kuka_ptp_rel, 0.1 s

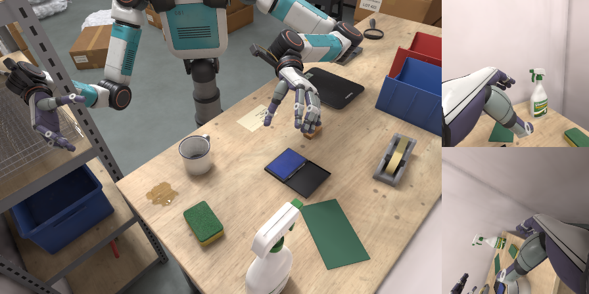R joints 29 17 22 107 70 -86 71, 558 -229 236, 19 98 -1, 90 -17 -41, 93, tips 15 -10 122, 21 103 119, 4 105 123, -13 105 119, -28 101 98. L joints 31 60 -27 129 8 -61 97, 572 252 225, 71 -34 -62, -69 -53 -50, 93, tips 15 7 122, 21 -101 120, 4 -102 123, -13 -103 119, -28 -100 99. Torso joints 434. Camera 1033 170 647, -68 -9 -73, -4 100 -8

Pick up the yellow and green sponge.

L: PTP_REL {A1 2.58, A2 -0.72, A3 -2.50, A4 -1.26, A5 1.58, A6 0.26, A7 -4.60}
